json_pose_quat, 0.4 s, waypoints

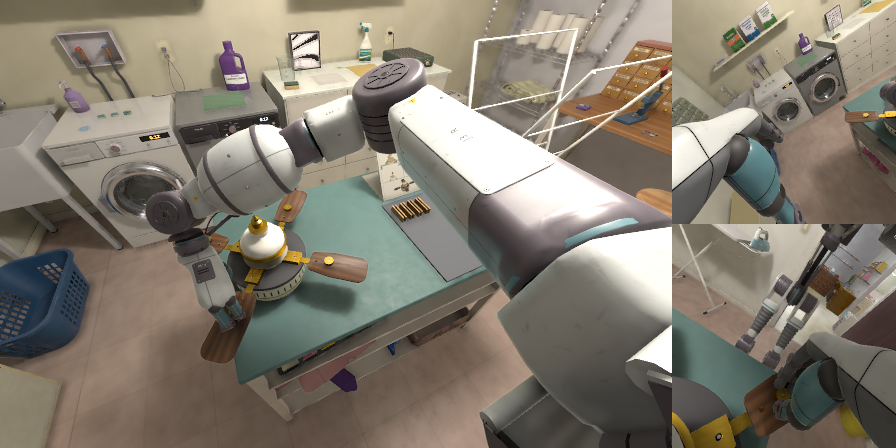R 498 70 120, 0 0 -100, -100 1 0, 14, tips 21 41 153, 34 76 155, 9 75 154. L 455 477 558, 0 0 -100, -100 0 0, 119, tips 21 14 152, 30 -130 154, 6 -130 154. Base. Head -25 46. Camera 153 -34 683, 63 -29 -72, -42 -91 0
{"right": {"position": [0.498, 0.070, 0.120], "rotation": [0.000, 0.702, -0.712, 0.003], "gripper": 0.014, "thumb": [0.021, 0.041, 0.153], "index": [0.034, 0.076, 0.155], "middle": [0.009, 0.075, 0.154]}, "left": {"position": [0.455, 0.477, 0.558], "rotation": [0.001, -0.707, 0.707, -0.002], "gripper": 0.119, "thumb": [0.021, 0.014, 0.152], "index": [0.030, -0.130, 0.154], "middle": [0.006, -0.130, 0.154]}, "base": [0.000, 0.000, 0.000], "head": [-0.437, 0.804]}

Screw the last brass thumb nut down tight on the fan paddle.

{"right": {"position": [0.497, 0.069, 0.120], "rotation": [-0.006, 0.346, -0.938, 0.001], "gripper": 0.000, "thumb": [0.024, 0.063, 0.145], "index": [0.032, 0.063, 0.150], "middle": [0.008, 0.065, 0.150]}, "left": {"position": [0.454, 0.477, 0.558], "rotation": [0.001, -0.707, 0.707, -0.001]}, "head": [-0.436, 0.804]}
